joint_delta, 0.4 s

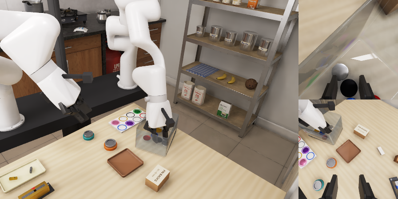R joints -62 54 110 119 121 -52 -164, 490 -175 985, 38 45 -81, 77 -64 0, 37. L joints 43 24 -18 127 17 11 -5, 571 116 792, 33 -9 -94, -28 -96 -1, 38. Camera 1045 -420 1399, -61 59 -52, 66 75 7

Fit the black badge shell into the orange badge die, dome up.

L496503505501503495497500
